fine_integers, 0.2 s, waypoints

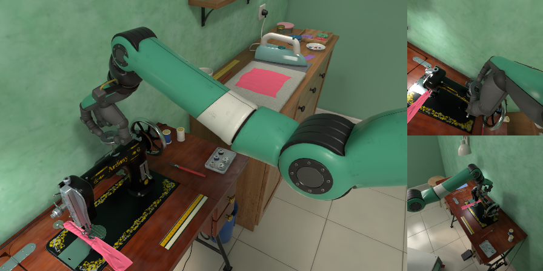R 658 556 1001, -6 -4 -100, 70 71 -6, 25, tips 24 26 134, 25 88 135, 9 56 79. Camera 72 460 1437, 77 -19 -61, -24 -97 0
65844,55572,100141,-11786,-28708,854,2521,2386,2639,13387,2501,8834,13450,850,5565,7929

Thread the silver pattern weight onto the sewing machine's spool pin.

65948,55607,98816,-11791,-28719,810,989,2472,3509,13068,2609,8107,13238,852,5574,7930
